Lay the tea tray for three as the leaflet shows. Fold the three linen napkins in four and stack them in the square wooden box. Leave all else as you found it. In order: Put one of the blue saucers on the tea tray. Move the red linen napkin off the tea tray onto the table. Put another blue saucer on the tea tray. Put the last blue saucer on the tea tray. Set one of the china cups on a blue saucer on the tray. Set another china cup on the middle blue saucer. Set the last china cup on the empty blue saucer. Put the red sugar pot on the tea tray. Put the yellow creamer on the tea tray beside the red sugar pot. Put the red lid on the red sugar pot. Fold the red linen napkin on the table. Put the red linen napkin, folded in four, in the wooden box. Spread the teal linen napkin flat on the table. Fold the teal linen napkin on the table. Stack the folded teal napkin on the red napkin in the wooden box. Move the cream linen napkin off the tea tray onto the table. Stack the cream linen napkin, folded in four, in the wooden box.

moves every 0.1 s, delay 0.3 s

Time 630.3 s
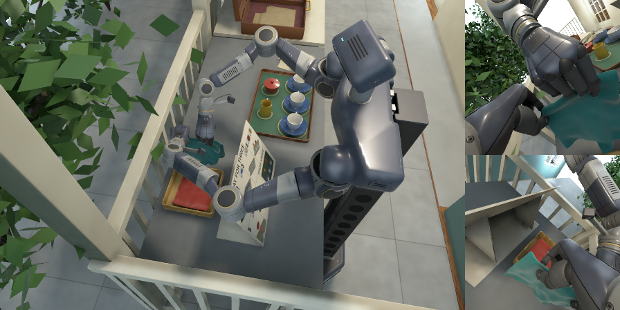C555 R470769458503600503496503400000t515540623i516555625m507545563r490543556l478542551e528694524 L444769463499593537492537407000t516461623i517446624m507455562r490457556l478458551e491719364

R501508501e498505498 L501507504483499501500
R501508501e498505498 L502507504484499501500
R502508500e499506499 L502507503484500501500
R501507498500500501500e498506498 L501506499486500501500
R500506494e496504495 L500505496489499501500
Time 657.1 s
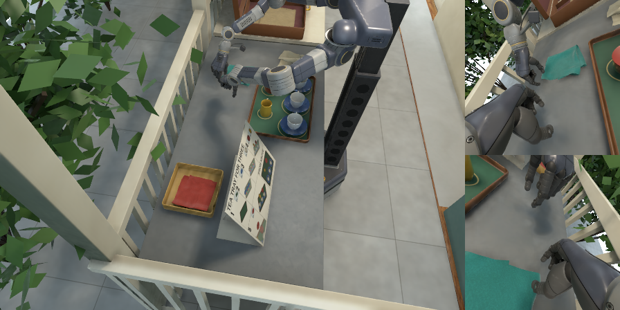C555 R480807600505599510454511412027t515518624i515576626m506544574r490540566l479539560e549718650 L493792558499600499534499406026t515482624i515424625m506457574r490460566l479461559e539701478

R501503501
R501501500500500500500
R502500500
hold
hold
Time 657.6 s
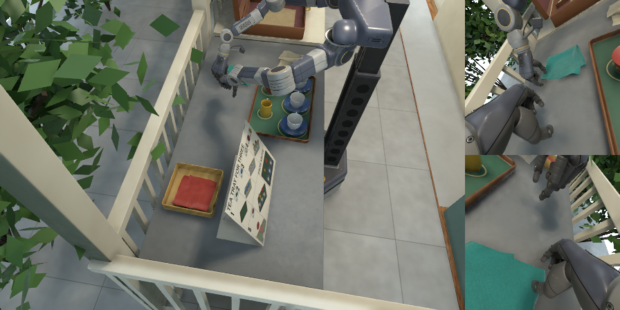C555 R481810601506599513457514411027t515518624i515576626m506544574r490540566l479539560e549720647 L493791558499600499534499406026t515482624i515424625m506457574r490460566l479461559e539701478

R502499502t500502500i500499500
R502499503t500506499i500494499m500500499r500500499l500500499
R502500503t500504500i500496500m500499500r500500501l500499500
R503500502t500503500i500497500m500500499r500501500
R503500502t501507499i501494499m500500498r500501498l501500498
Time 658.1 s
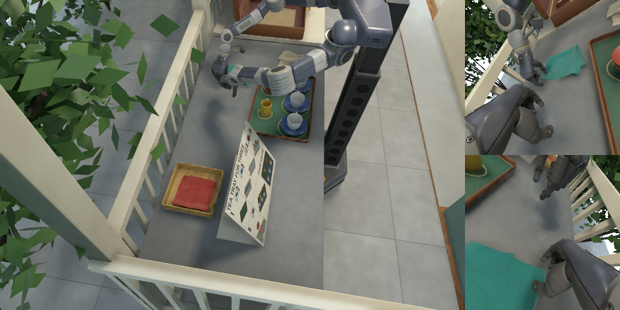C555 R481810602506599513457514411022t515521624i515573625m506544574r490540566l478539559e549720648 L493791558499600499534499406026t515482624i515424625m506457574r490460566l479461559e539701478

R502499502t500504500i500495500m500501500r499500500l501500500
R502499502t500503500r500499501
R503500503t500499500i500501500m500500502l500500501
Rt500505499i500495499m500500499r500500499l500501499
R502500502t500503500i500496500m500500501r500501500l500501500
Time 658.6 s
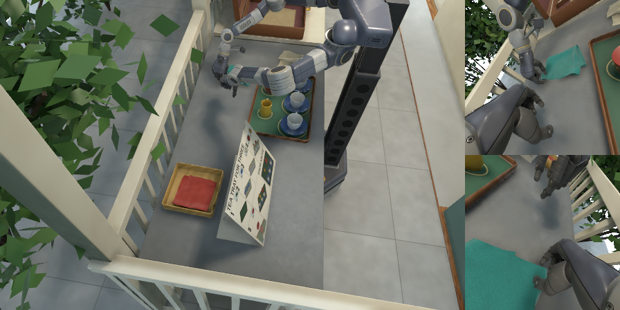C555 R481810603506599513457514411015t515526624i516568625m506544573r490540566l479539559e550720649 L493791558499600499534499406026t515482624i515424625m506457574r490460566l479461559e539701478

R502499502i500497501
R502499503t500502501i500498501m500500501r500500501l500500501
R502499502t500503501i500497500
Rt500502500i500496499
Rt500507498i501491498m500500498r500500498l500500498
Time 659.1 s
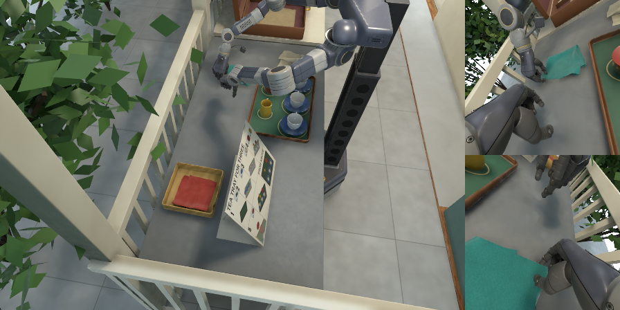C555 R482811604506599513457514411010t515529624i516564626m506544574r490541566l479540560e550720650 L493791558499600499534499406026t515482624i515424625m506457574r490460566l479461559e539701478

Rt500509497i501490497m500500497r500500497l501500497
Rt500507498i501493498m500500497r500500497
Rt500502500m500500497r500500497l501501497
Rt500498501i500501501m500500497r500500497
Rt500501500i500499500m500500497r500500497l500500498
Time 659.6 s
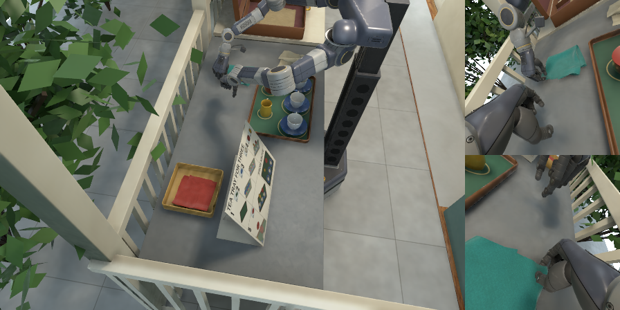C555 R482811604506599513457514411000t515538622i517553623m506544571r490540563l479539557e550720650 L493791558499600499534499406026t515482624i515424625m506457574r490460566l479461559e539701478

Rt500504499i500496499m500500497r500500497l500500498
Rt500505499m500500497l500500498
Ri501496499m500500497r500501497l500501498
Rt501505499m500500497l500501498
Ri501495499m500500497r500501498
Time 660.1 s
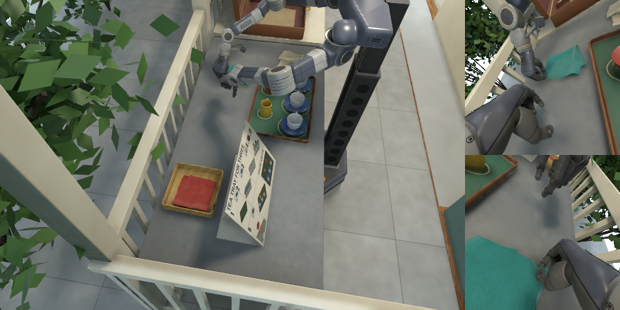C555 R482811604506599513457514411000t515538623i517552623m506544567r490540560l479540554e550720650 L493791558499600499534499406026t515482624i515424625m506457574r490460566l479461559e539701478

Rt500506498m500501498r500501498l500501498
hold
Rt501507498i501495498m500501499r500501499
Rr499502499
hold
hold
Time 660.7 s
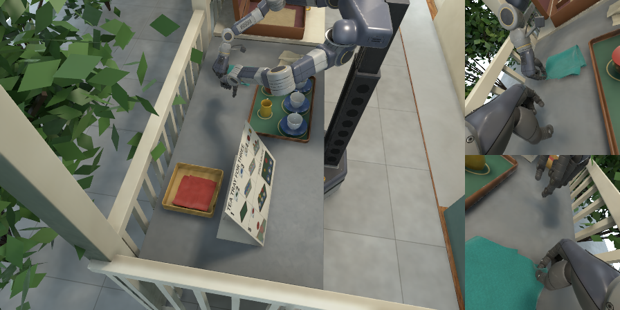C555 R482811604506599513457514411000t515538623i517552624m506545563r490542556l478542551e550720650 L493791558499600499534499406026t515482624i515424625m506457574r490460566l479461559e539701478

hold
hold
hold
Rt501506498
hold
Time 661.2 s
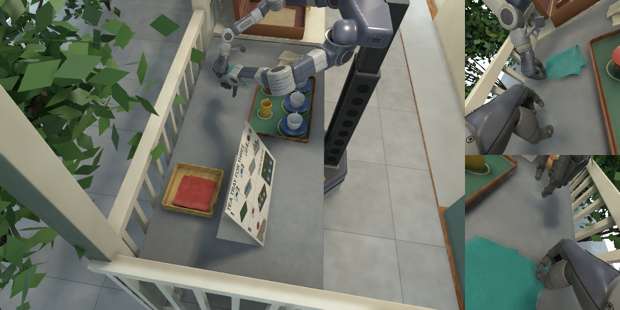C555 R482811604506599513457514411000t515539623i518551624m507545563r490543555l478542550e550720650 L493791558499600499534499406026t515482624i515424625m506457574r490460566l479461559e539701478

R502496501 L501500502
R503493503499500501500 L501500504
R505488505497500501500e502492511 L502501507500501500500
R506484506497500501500 L502501509500502500500
R507482507497500502500 L502502511500502500500
R509482508496501502500 L502503511500503500500
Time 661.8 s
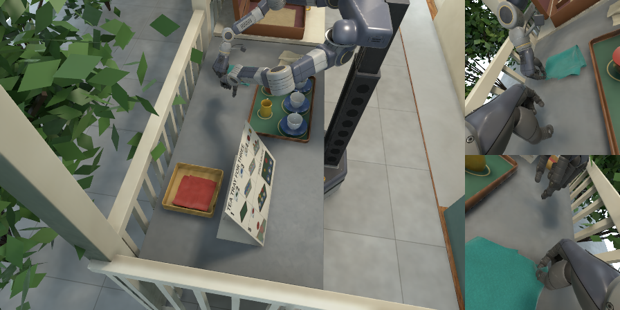C555 R482809605505599512457513411000t515540623i518551624m507545563r490543555l478542550e551718653 L493792559499600499534499406026t515482624i515424625m506457574r490460566l479461559e538702479

R511483511497502501500 L502503512500503501500
R513484513498502501500 L502503513500503501500
R515484514498502501500 L503504513501503500500
R516484514498502501500e512487521 L502505513501503500500
R516485514498503501500e513487520 L502505513501503500500
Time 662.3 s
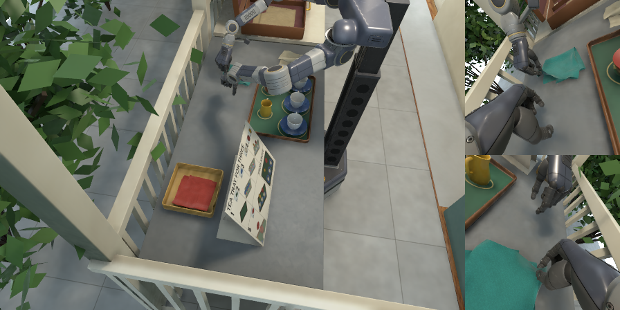C555 R487800609502600506455506411000t515540623i518551624m507545563r490543555l478542550e556711666 L493794565499600499529499404026t515482624i515424625m506457574r490460566l479461559e535704483

R515485513498503500500e515488519 L503505513501503501500
R515486513498502500500e513490516 L503504513501503501500
R513487512498502501500e512491514 L502504511501503500500
R510490509 L502503508501502500500
R507494505499501500500 L501501505
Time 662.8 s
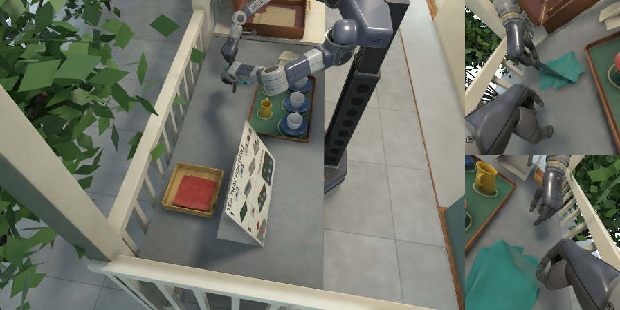C555 R495791617501600502450502413000t515540623i518551624m507545563r490543555l478542550e564704677 L494797573499600501523501403026t515482624i515424625m506457574r490460566l479461559e533709487

L501500502
R502499500
hold
R501499500
hold
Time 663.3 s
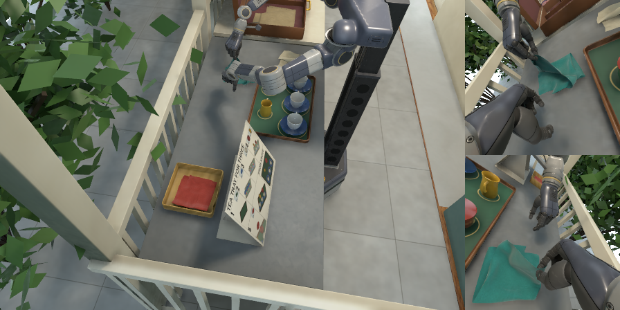C555 R498788620500600500449500414000t515540623i518551624m507545563r490543555l478542550e568702681 L495798575499600502521502402026t515482624i515424625m506457574r490460566l479461559e533711489

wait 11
L502501503500503500500
L503503508501506500500
L504505516501509500500e496515514
L506508522501512500500e495517519
L507509525501515500500e496521522
L507510526501515500500e496522526
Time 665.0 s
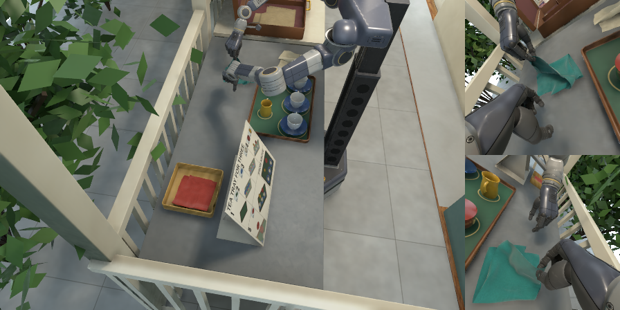C555 R498788620500600500449500414000t515540623i518551624m507545563r490543555l478542550e568701681 L495799578499600503515503401026t515482624i515424625m506457574r490460566l479461559e532715491

L507510524502513500500e497518525
R501499499 L506511520501510500500
L504511514501505501500
L503510509501502501500
L503509505
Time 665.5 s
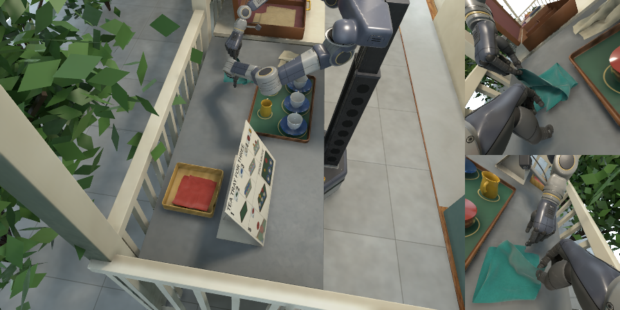C555 R498788620500600500449500414000t515540623i518551624m507545563r490543555l478542550e568701681 L499805592501600505488505401026t515482624i515424625m506457574r490460566l479461559e530725504

L502507502
L501505500
L501503500
hold
hold
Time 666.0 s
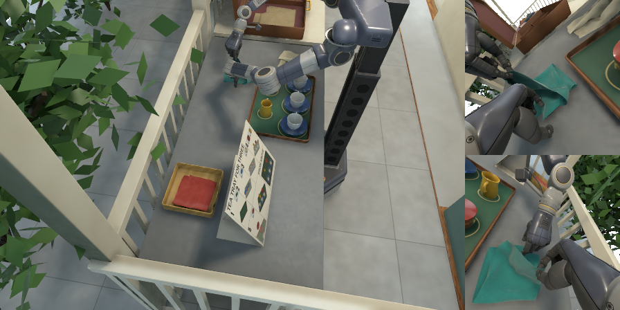C555 R498788620500600500449500414000t515540623i518551624m507545563r490543555l478542550e567701681 L499810595500600506486506401026t515482624i515424625m506457574r490460566l479461559e531729508

hold
hold
hold
L501499499
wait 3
L502499499
L503500499
hold
L503501499
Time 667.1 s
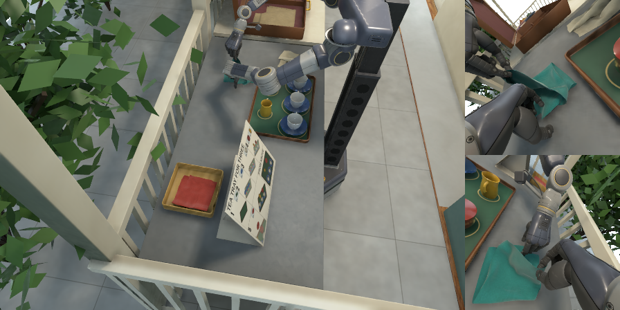C555 R498788620500600500449500414000t515540623i518551624m507545563r490543555l478542550e567701681 L500811595500600506486506401026t515482624i515424625m506457574r490460566l479461559e531729508

hold
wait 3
Lt501501501
Lt501500501i500501500
L501499501t500495500i500505500m500500499r500500499
Lt500492499i500508499m500500497r500500497l500500497
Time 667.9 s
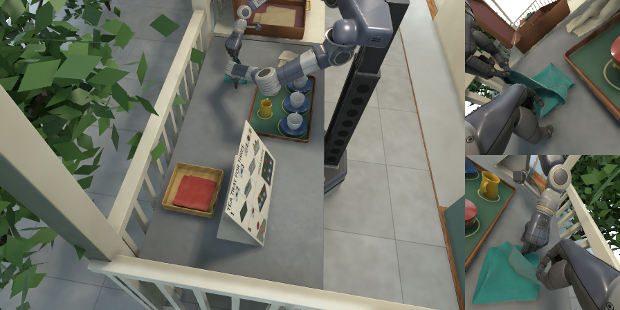C555 R498788620500600500449500414000t515540623i518551624m507545563r490543555l478542550e567701681 L500811595500600506486506401026t515482624i515424625m506457574r490460566l479461559e531729507

L501500502500500500500t501489498i501510498l501500497
L502500502t501493499i501506499m500500497r500500497
L502499502t500494499i500506499m500500497r500500497l501499498
L501499502t499501501i499500501m500500504r500500503l500500503
Lt499503501i499497501m500500504
L501500501t500498500i500502500m500499502r500500502l500500502
